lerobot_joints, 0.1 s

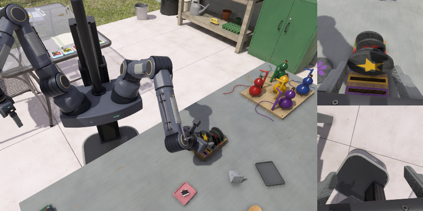R joints 16 -23 -28 128 -29 60 19, 171 -415 934, 0 0 -100, -77 -64 0, 110. L joints -1 57 -7 63 -64 92 -51, 551 401 902, -28 77 -58, 94 35 0, 74. Torso joints 455. Base. Camera 1042 9 1663, -69 24 -68, 33 94 0
{"right_j1.pos": 15.7, "right_j2.pos": -22.5, "right_j3.pos": -27.6, "right_j4.pos": 128.5, "right_j5.pos": -28.8, "right_j6.pos": 60.4, "right_j7.pos": 19.5, "right_grip.pos": 100, "left_j1.pos": -1.4, "left_j2.pos": 56.5, "left_j3.pos": -6.7, "left_j4.pos": 63.1, "left_j5.pos": -63.9, "left_j6.pos": 92.0, "left_j7.pos": -51.4, "left_grip.pos": 67, "t1.pos": 454.6, "forward.pos": 0.0, "left.pos": 0.0, "turn_left.pos": 0.0}

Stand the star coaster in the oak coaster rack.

{"right_j1.pos": 15.7, "right_j2.pos": -22.5, "right_j3.pos": -27.5, "right_j4.pos": 128.5, "right_j5.pos": -28.8, "right_j6.pos": 60.4, "right_j7.pos": 19.5, "right_grip.pos": 100, "left_j1.pos": -0.3, "left_j2.pos": 57.3, "left_j3.pos": -5.2, "left_j4.pos": 63.4, "left_j5.pos": -65.0, "left_j6.pos": 91.8, "left_j7.pos": -50.2, "left_grip.pos": 59, "t1.pos": 454.4, "forward.pos": 0.0, "left.pos": 0.0, "turn_left.pos": 0.0}
